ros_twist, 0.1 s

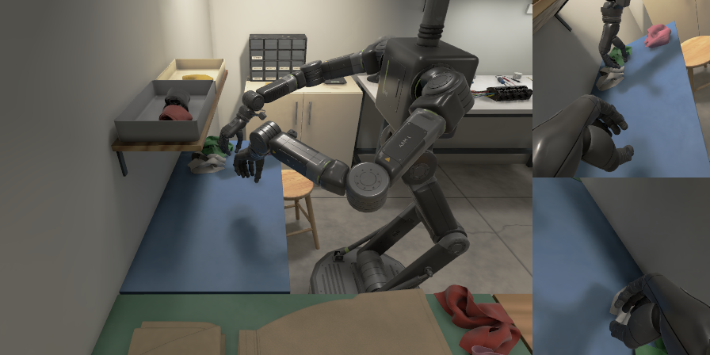R 611 -169 881, 4 3 -100, 84 54 5, 20, tips 15 30 124, 21 65 125, 4 66 125, -13 66 121, -27 69 110. L 516 114 942, 1 -2 -100, -50 87 -2, 24, tips 15 -27 125, 21 -66 125, 4 -67 126, -13 -67 122, -28 -69 109. Base. Camera 480 1033 1538, -1 -84 -55, -100 1 0

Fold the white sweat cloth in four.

right_twist: {linear: {x: 0.127, y: 0.028, z: -0.061}, angular: {x: -0.08, y: 0.07, z: 0.19}}
right_gripper: {position: 0.023}
right_thumb: {thumb_x: 0.000, thumb_y: 0.000, thumb_z: 0.000}
right_index: {index_x: 0.000, index_y: 0.000, index_z: 0.000}
right_middle: {middle_x: 0.000, middle_y: 0.000, middle_z: 0.000}
right_ring: {ring_x: 0.000, ring_y: 0.000, ring_z: 0.000}
right_little: {little_x: 0.000, little_y: 0.000, little_z: 0.000}
left_twist: {linear: {x: 0.000, y: 0.000, z: 0.000}, angular: {x: 0.00, y: 0.00, z: 0.00}}
left_gripper: {position: 0.024}
left_thumb: {thumb_x: 0.000, thumb_y: 0.000, thumb_z: 0.000}
left_index: {index_x: 0.000, index_y: 0.000, index_z: 0.000}
left_middle: {middle_x: 0.000, middle_y: 0.000, middle_z: 0.000}
left_ring: {ring_x: 0.000, ring_y: 0.000, ring_z: 0.000}
left_little: {little_x: 0.000, little_y: 0.000, little_z: 0.000}
cmd_vel: {linear: {x: 0.000, y: 0.000}, angular: {z: 0.00}}
